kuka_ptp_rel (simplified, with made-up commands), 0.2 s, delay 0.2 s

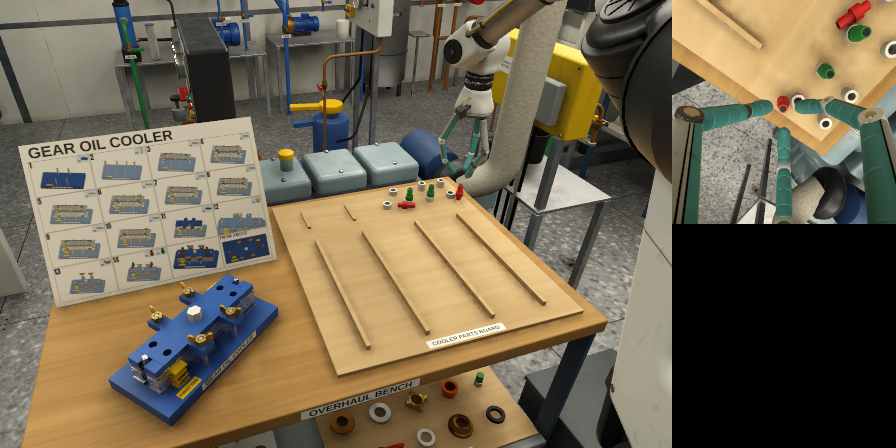R joints 47 113 -98 80 122 -48 11, 56 -840 946, 1 1 -100, 53 -85 0, 28, tips 0 -20 199, 17 10 200, -18 11 200. Torso joints 497. Base. Camera 244 213 1483, 9 -82 -56, -99 -12 1

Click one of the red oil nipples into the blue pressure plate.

PTP_REL {A1 -0.01, A2 -0.05, A3 -0.09, A4 -0.02, A5 0.06, A6 0.10, A7 -0.04}
GRIP(28.1)
